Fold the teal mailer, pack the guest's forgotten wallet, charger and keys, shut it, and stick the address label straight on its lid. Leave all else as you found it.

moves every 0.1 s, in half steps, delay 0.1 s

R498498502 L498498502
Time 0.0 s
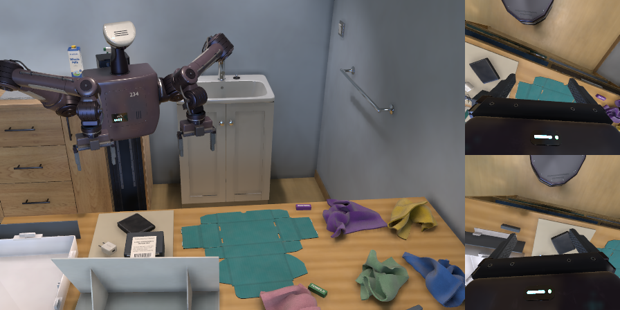C528 R380715627500600500592500539110e308636647 L469710646500600500592500539110e487630719

R498494502 L498496502
R500486502e504486498 L500486502e499488494
R500474502e506472497 L500472502e500472496
R500462502e504462498 L498460502e498462496
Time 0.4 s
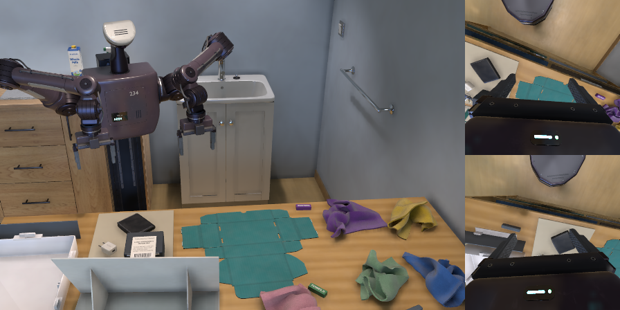C528 R380712627500600500592500539110e308635647 L469707646500600500592500539110e487629719

R498452504e504460500 L498452504e496458496
R498448502e504458500 L498448502e496458496
R500454502e504460500 L500456502e497460494
R500460502e504460498 L500460502e499462494
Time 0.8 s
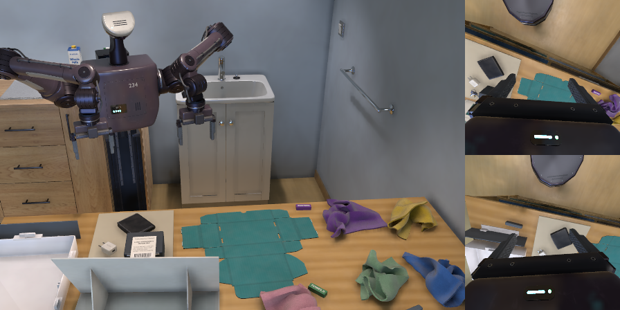C528 R379702627500600500592500539110e308626647 L469697646500600500592500539110e487620719

R500460502e504460498 L500460502e499462494
R498460502e504460498 L498460502e499462494
R498460504e504460498 L498460504e499460494
R498458504e504460498 L498458504e498460496
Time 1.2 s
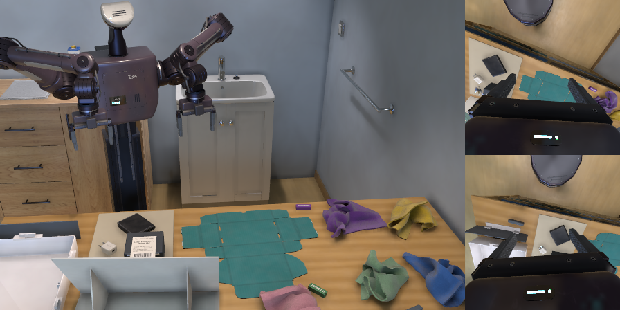C528 R380693627500600500592500539110e308617647 L469688646500600500592500539110e487611719

R500460502e504462498 L500460502e497462494
R500460502e504462498 L500462502e497462494
R500460502e504460498 L500460502e497462494
R498462502e504462498 L498460502e499462494
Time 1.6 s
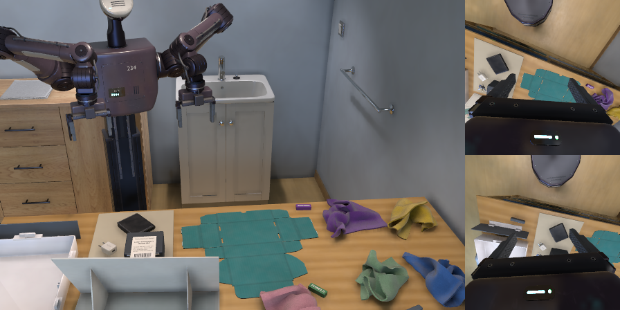C528 R380684627500600500592500539110e308608647 L469679646500600500592500539110e487602719

R498466502e504462496 L498466502e501464494
R498476502e503468494 L498476504e503468494
R500488502 L500488504
hold
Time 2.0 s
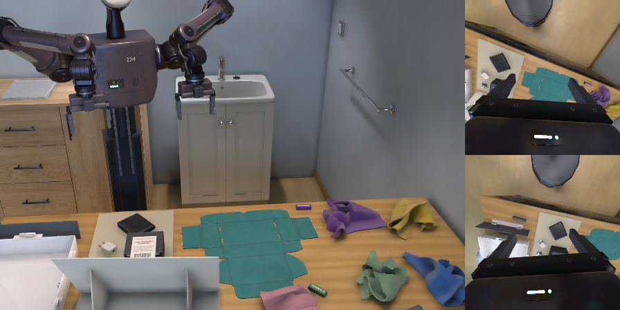C528 R380678627500600500592500539110e308600647 L469673646500600500592500539110e487594719

hold
hold
hold
hold
R498498504 L498498502 B501503499
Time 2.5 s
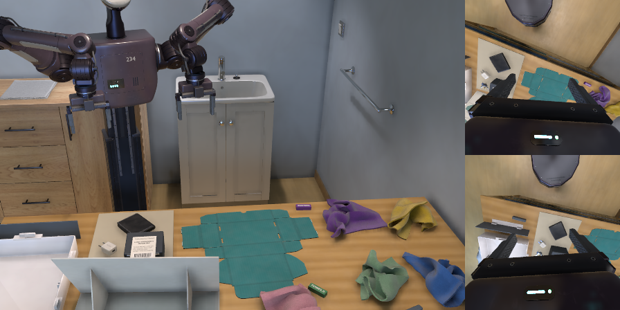C528 R380678627500600500592500539110e308599647 L469673646500600500592500539110e487594719

B503509497
B506516494
B510523491
B513530488
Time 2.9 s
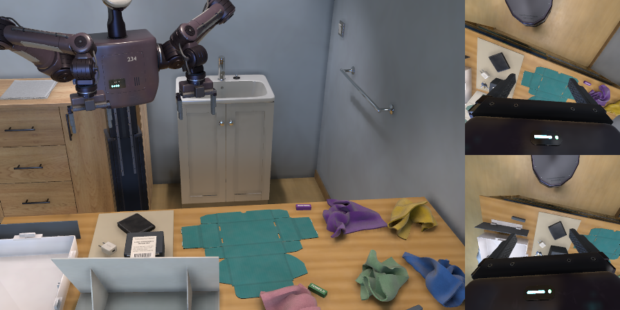C528 R381678627500600500593500538110e311599648 L471673645500600500592500538110e491594718

B515537485
B516542484
B519547482
B521551480
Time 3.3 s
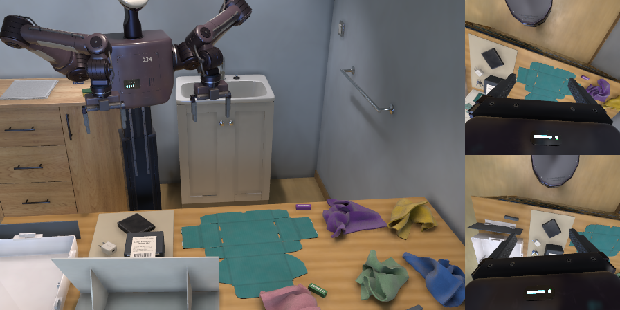C528 R395678627500600500594500534110e324599651 L485673641500600500594500534110e507594714

B523555478
B524558477
B525560476
B525562476
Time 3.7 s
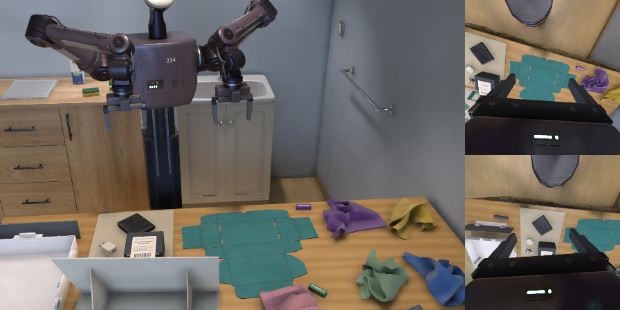C528 R413678627500600500596500527110e345599655 L504673634500600500596500528110e531594705

B525563475
B526562475
B526561476
B524560477
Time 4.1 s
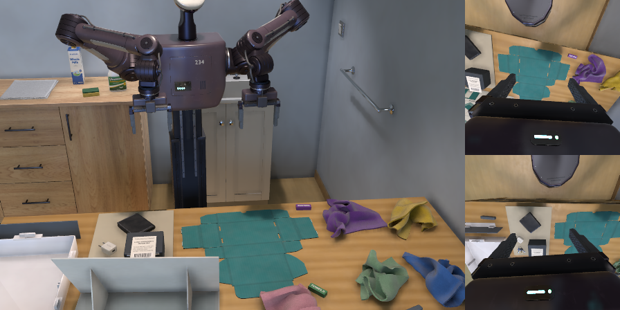C528 R435678624500600500598500520110e369599658 L526673625500600500598500520110e559594693

B523558477
B522554478
B521549480
B518545482
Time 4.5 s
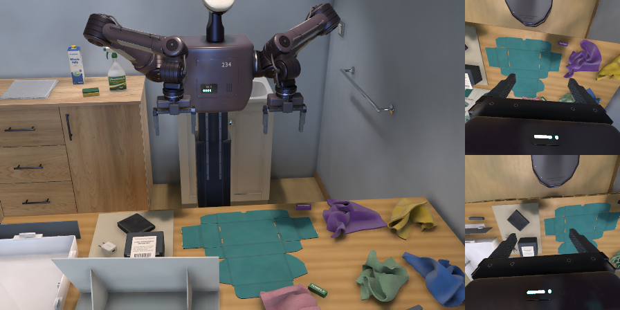C528 R455678620500600500599500513110e391599659 L546673615500600500599500513110e583594680

B516540484
B514534487
B511528489
B508521492
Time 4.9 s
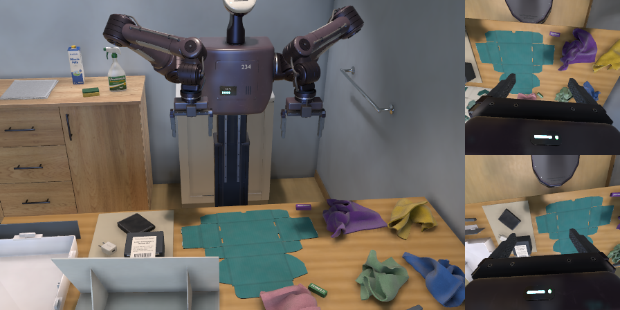C528 R469678617500600500600500508110e406599658 L560673606500600500600500508110e599594670

B506514495
B503507497
hold
hold
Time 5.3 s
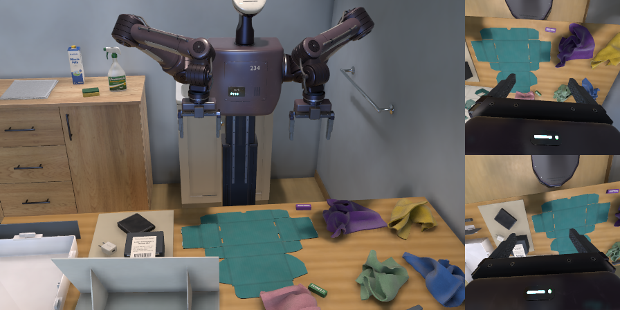C528 R474678615500600500600500506110e412599658 L565673603500600500600500506110e606594666

hold
hold
hold
hold
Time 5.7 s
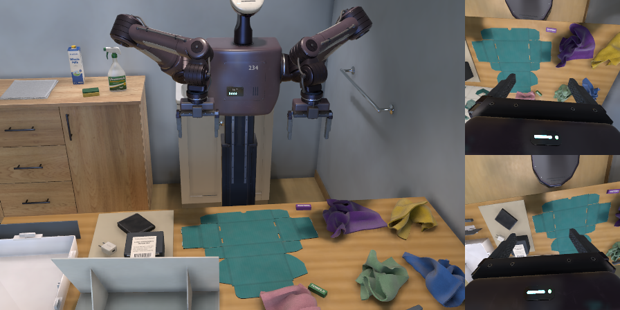C528 R473678616500600500600500506110e412599658 L563673604500600500600500506110e605594666

hold
hold
R498502500500500500460 L498502502500500500460
R501522486500500500460e513500489 L500524496500500500460
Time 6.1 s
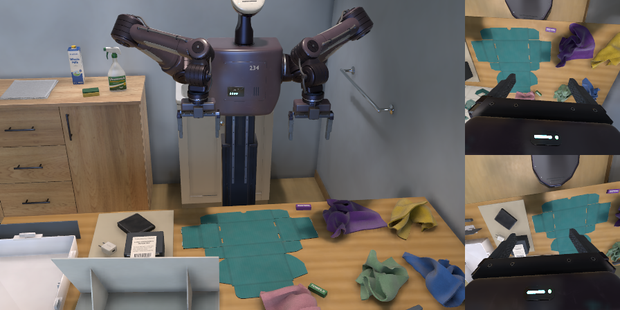C528 R474678615500600500600500506110e412599658 L564673603500600500600500506110e605594666

R501546470500498500460e518506476 L503550488500498500460
R503568453500496500500e522518459 L506574479500496500500
R504582443e527528451 L503590472
R502586441498498500460e527538447 L503596472498498500460e505558451
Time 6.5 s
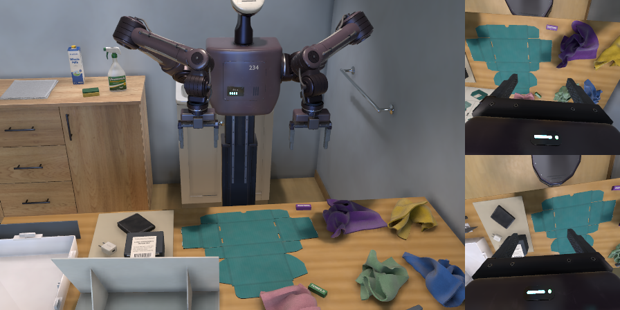C528 R474687609500600501600500508095e416601653 L564683601500600500600500508095e606598662

R500586442498496500460e524550445 L503594474498496500460e505566451
R502586443498496500460e522564443 L502594478498496500460e503570453
R502586443498496498460e527568447 L501594476498496500460e499576454
R502586441498496498460e529570451 L503594474500496500463e493574456
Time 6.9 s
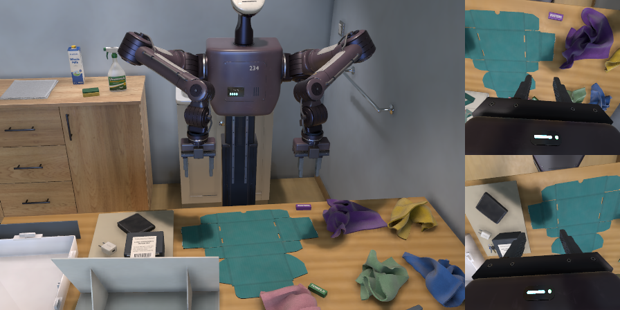C528 R474707595499600501600500510070e421612641 L565705594500600500600500510037e607611651

R502588441498496500460e535570454 L503596474e488574461
R502588441498496500460e540576458 L503596474498498500500e484574465
R502588443498496500466 L503596476498496500500e483576470
R503590449 L502594480498496500500e481576474
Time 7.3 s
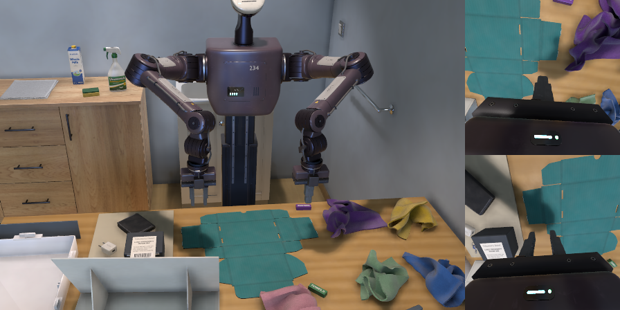C528 R475727581500600500599500513030e428627631 L566727587500600501599500512000e605627643

R503592453498498498500e552576474 L502596484
R502594464e552586482 L503596488498498500500
R499594474 L501592492
R499582486498500500500 L499576494
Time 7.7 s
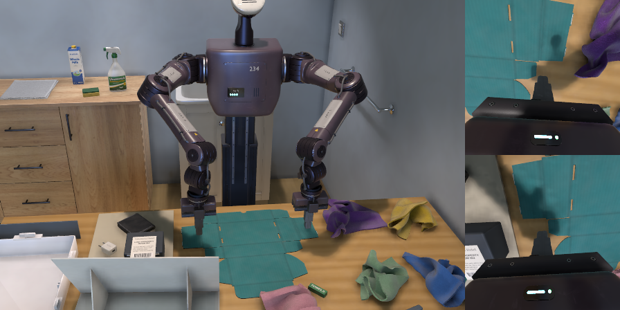C528 R475748571500600501599500514000e438643626 L566749583500600500599500515000e601643638

R500566498 L498560502e481558494
R500540502 L498536502
R500522504 L502522504
R500512504 L500512502
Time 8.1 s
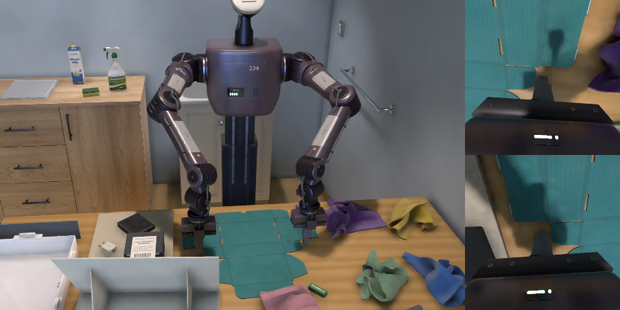C528 R475764568500600500599500514000e444654625 L566764582500600500599500515000e597653637

R498512504 L498512504
R498512504
hold
hold
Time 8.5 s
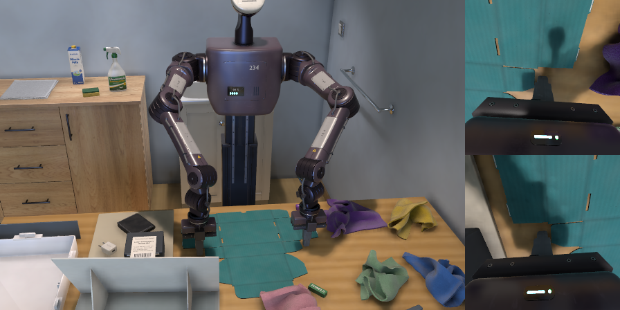C528 R475765568500600499599500514000e445656625 L566765582500600499599500515000e596654637

R511506505 L488504501
R523500506 L478500498
R525496507 L474494499
R513490507 L484488502
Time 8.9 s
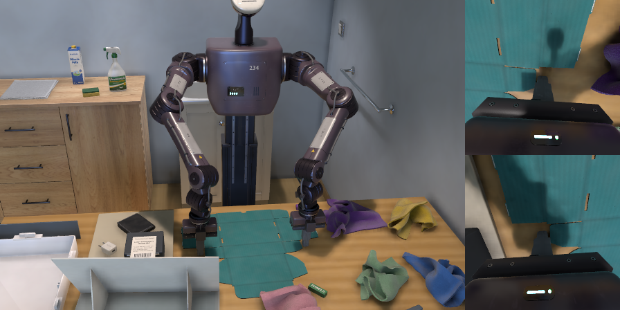C528 R477765568500600500599500514000e446656625 L565765581501600500599499515000e595655636

R511478507 L488478503
R515468508 L484468504
R523460508 L476460501
R525460507e512478495 L474460501
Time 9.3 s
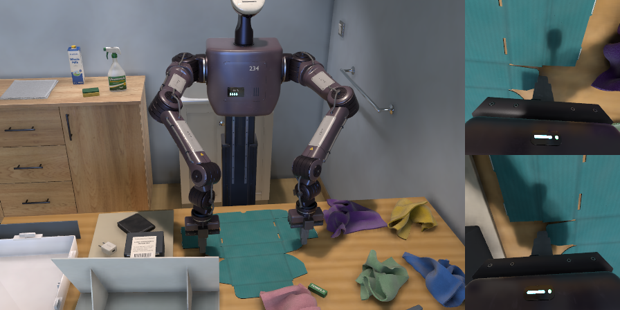C528 R478761569499600500599502514000e445653625 L564761581501600500599499515000e596652636

R500482504 L498482502
R474510499 L527510507
R474534499 L527532507
R492542503 L506540503
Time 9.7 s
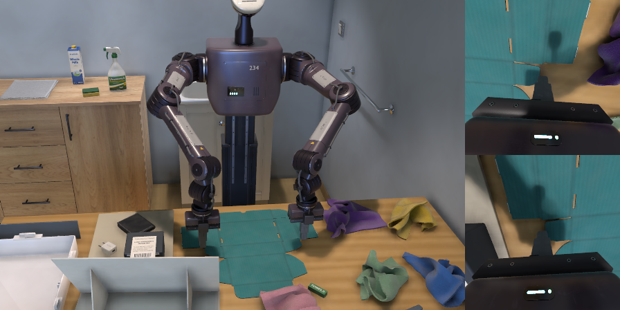C528 R477758568499600500599501514000e443650625 L565758581500600500599500515000e598651637

R511526505 L488528501
R517504504 L482504500
R517482506 L482482500
R517468508 L482468500e487482493
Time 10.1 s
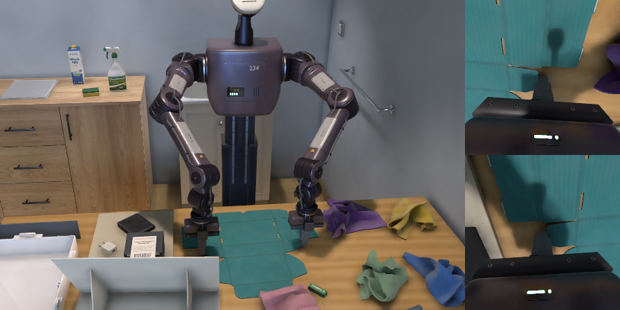C528 R478764568500600500599500514000e446655625 L564764581500600500599500515000e596654637

R525462507 L474460499
R533462509 L466462500
R543468509501498490500 L455466497499500510500
R553474510502498482500e502490498 L447474496498500518500
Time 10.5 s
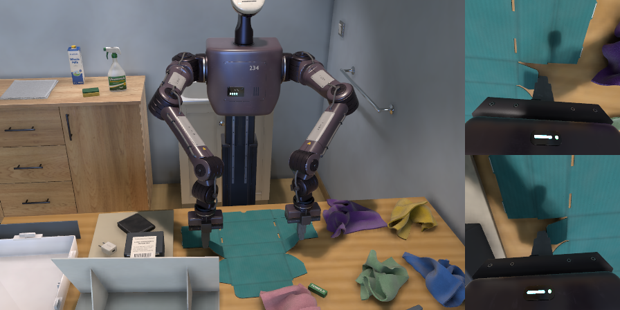C528 R481756569499600500599501514000e445650625 L560756581501600500599499515000e595650636

R558486512504500477500 L443488496496500523500
R553492510505500475500 L447494494497500524500
R549504511505500473500 L449504495497500526500
R545516511503500472500 L453514495495500529500
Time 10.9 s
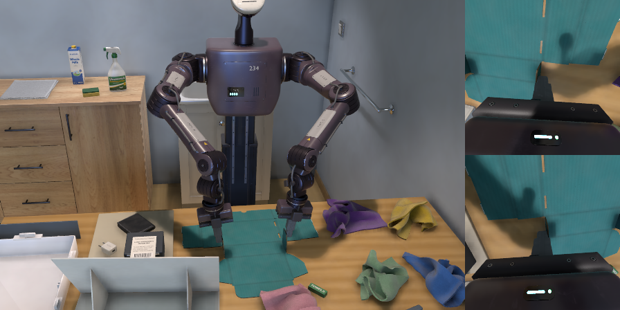C528 R493753571515599502598485515000e444650625 L548753579485599498598515515000e596651637

R539526510503500472500 L460526498495500529500
R533534509503500474500 L464532498495500525500
R525532507502500484500 L474532499497500514500
R515520506 L484520500e479514496
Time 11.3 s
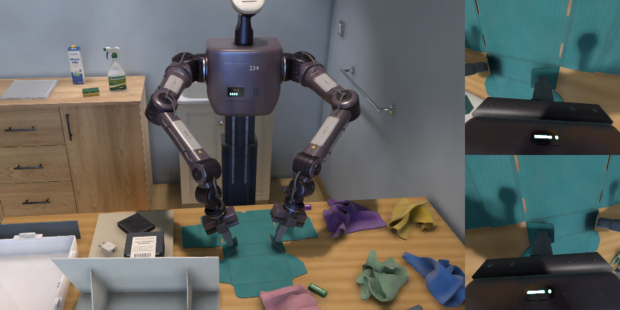C528 R502758572535594505592465514000e441657626 L539758578465594494593535514000e599658639

R502478504 L498478502500500502500e498484496
R485436506498500502500 L513436511500500500500
R464424524499500508500e456446505 L528426535499500492500
R449438550498500516500e447444510 L535438563502500484500
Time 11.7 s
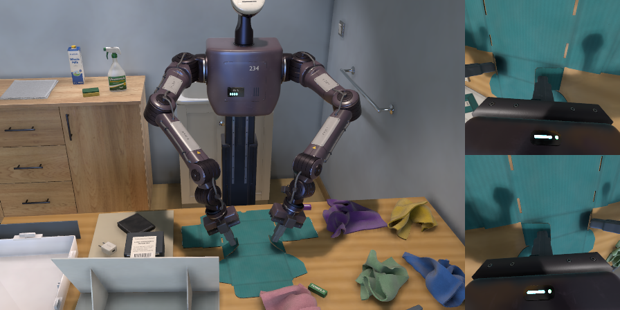C528 R503755572537593505592463514000e439656627 L539755578463593495592537514000e601655639

R437468571498500520500 L539468584504500479500
R432496582498500520500 L538494596504500477500
R432506584498500520500 L539506600504500477500e530488521
R435506585496500523500 L539508600504500479500e528490521
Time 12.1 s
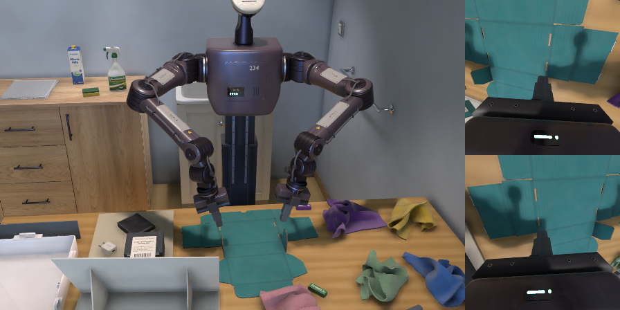C528 R490747586524597503596476514000e424646631 L547747595477597496596524514000e612649645

R435504585496500523500 L539506600504500479500
R437508585498500522500e464490520 L539508600504500477500
R442526577498500518500e478500516 L534526591504500481500
R450548564499500514500 L528548575504500485500
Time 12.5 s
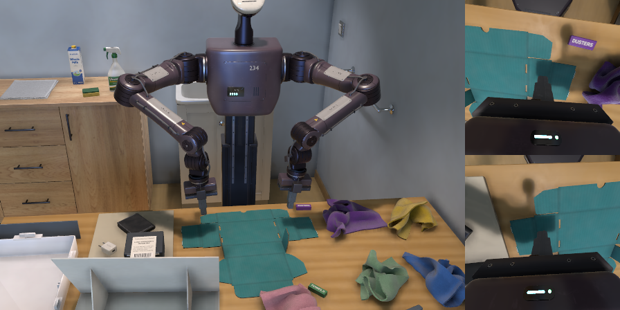C528 R475748605507600500599493515000e413644637 L555748617493600498599507515000e618646650

R472560537501500508500 L517560544
R491560513 L506560515
R498538504 L502538504500500498500e487516489
R500510502 L500510500
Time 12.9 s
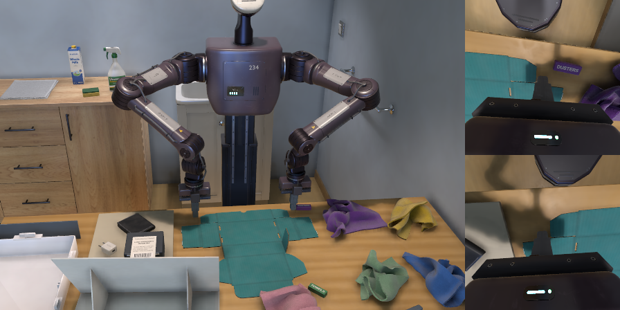C528 R468761614500600500599500515000e412649638 L559761627500600500599500515000e618653651

hold
hold
hold
hold
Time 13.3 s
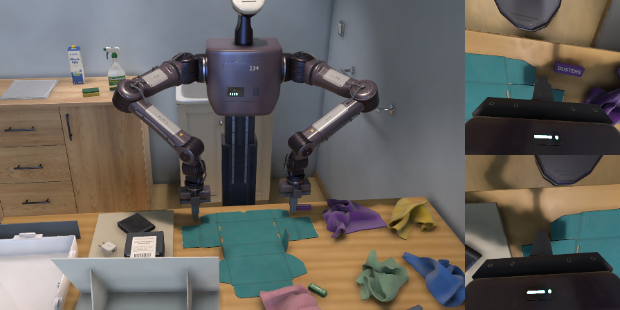C528 R468762614500600500599500515000e412650638 L559762627501600500599499515000e617653650

hold
R500498502 L500500502
hold
hold
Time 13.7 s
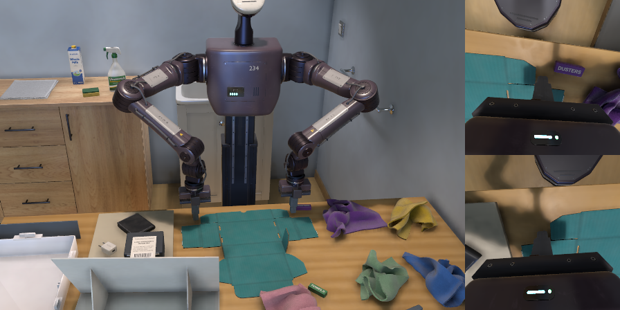C528 R468762614500600500599500515000e412650638 L559762627500600500599500515000e617653650

hold
hold
R501510506 L500510504
R503520508 L497520506
R513516509 L486514503500502502500
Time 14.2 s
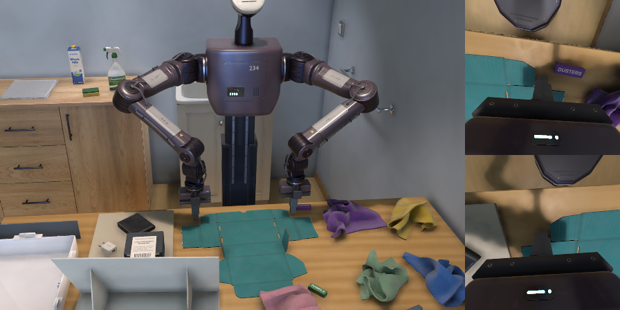C528 R469764615500600500599500515000e412650638 L559764628501600500599499515000e617653650

R521504506 L480502498
R517494504 L484496500
R510488503500500500500 L488490501
R512478503 L486478499
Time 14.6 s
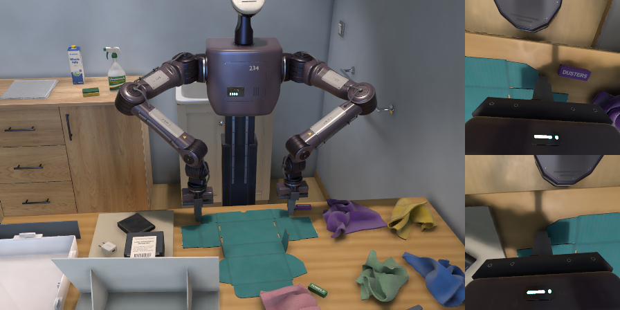C528 R470764615499600500599501514000e414652637 L557765628501600500599499514000e616655649

R517470504 L484468500
R525462505500500496500 L478462498
R525462505 L476462499
R500484500 L498482502e509486505
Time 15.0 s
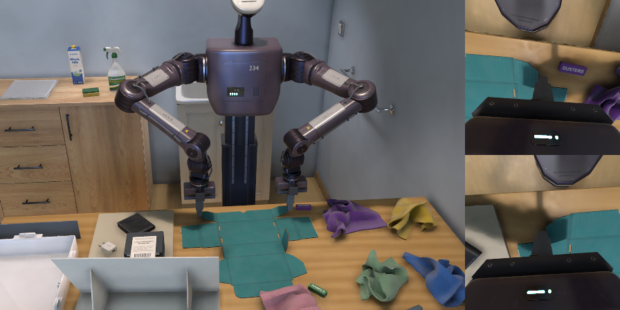C528 R472758616498600500599502514000e414650636 L556758627501600500599499514000e615652648

R474512497 L527510505e520498518
R474532499 L527534505e513512513
R494540503 L506542503
R508528503 L490528501
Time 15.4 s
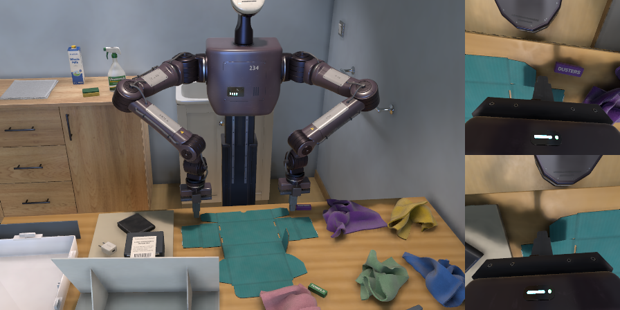C528 R469761615500600500599500514000e412650638 L559762628500600500599500514000e618652650

R516506502 L482506500
R519484504 L482482498
R519468506 L482468500
R527462505 L474462499
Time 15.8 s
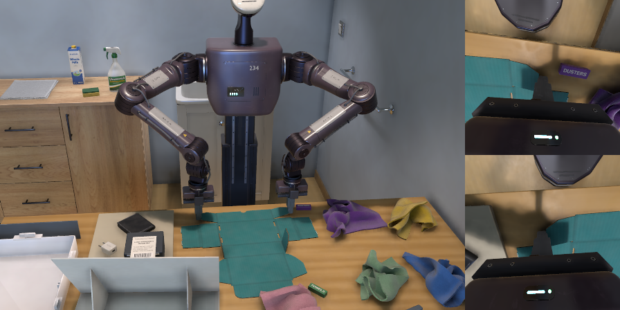C528 R471762615499600500599501514000e414652637 L556762627501600500599499514000e616654649

R533462507500500496500 L466462498
R545466509501500490500 L455466497499500510500
R553474510502500484500e504492498 L447474496498500518500e500490498
R555486510504500477500e496500502 L447486494496500523500e504498504
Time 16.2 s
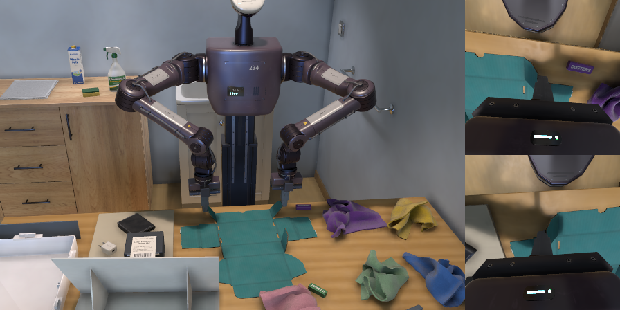C528 R479754617504600500599496514000e414649636 L549754627496600500599504514000e614651647

R553492508503500474500e487510509 L447492492495500525500
R549504509503500474500e489520509 L449504495497500526500
R545516509503500474500e489522509 L451516497497500528500
R541526508503500472500 L459528496495500529500
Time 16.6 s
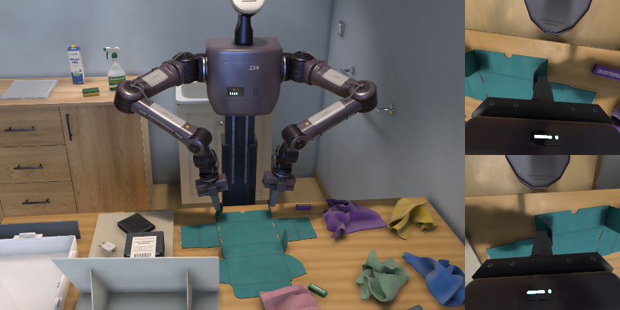C528 R490754618522597503596477514000e413651637 L537754625477597497596523514000e616652649

R535532506503500474500 L467532495495500525500
R527532505502500484500 L476532499497500514500
R517522504500500496500 L484522500
R500486500491502507500 L498482502
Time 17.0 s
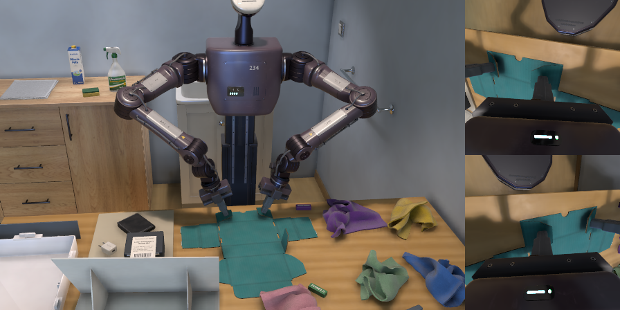C528 R497761619537593505592463513000e411657639 L531761624463593495592537513000e618659651

R485448496480504518534 L512440499
R472432499469504527500 L524426477497500492500
R465438508463506534500e516456484 L533434450498498482534e488448479
R458458517463506534500 L534460420497498476500
